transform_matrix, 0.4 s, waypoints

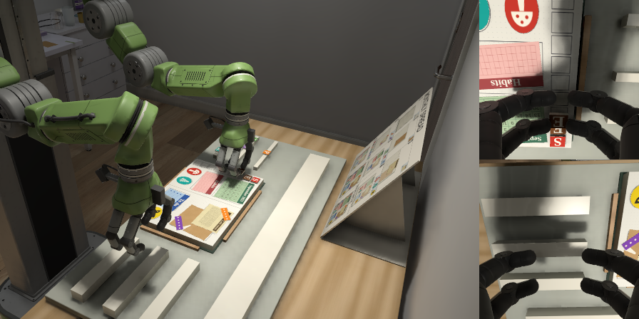R 548 -246 103, 0 0 -100, -1 100 0, 47, tips 18 -31 131, 18 32 131, -18 32 130, -18 -31 131. L 561 128 47, 0 0 -100, -1 100 0, 10, tips 19 16 129, 18 -11 128, -18 -16 131, -18 16 131. Base. Camera 946 -702 657, -35 77 -53, 90 43 5
right matrix: -1.000 -0.010 -0.002 0.548 -0.010 1.000 0.000 -0.246 0.002 0.000 -1.000 0.103; gripper: 0.047; thumb: 0.018 -0.031 0.131; index: 0.018 0.032 0.131; middle: -0.018 0.032 0.130; ring: -0.018 -0.031 0.131
left matrix: -1.000 -0.010 -0.002 0.561 -0.010 1.000 -0.003 0.128 0.002 -0.003 -1.000 0.047; gripper: 0.010; thumb: 0.019 0.016 0.129; index: 0.018 -0.011 0.128; middle: -0.018 -0.016 0.131; ring: -0.018 0.016 0.131
base: 0.000 0.000 0.000

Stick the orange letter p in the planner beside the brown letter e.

right gripper: 0.048; thumb: 0.018 -0.031 0.130; middle: -0.018 0.031 0.130; ring: -0.018 -0.031 0.130
left matrix: -1.000 -0.010 -0.003 0.569 -0.010 1.000 -0.003 0.181 0.003 -0.003 -1.000 0.052; middle: -0.018 -0.011 0.128; ring: -0.018 0.010 0.128
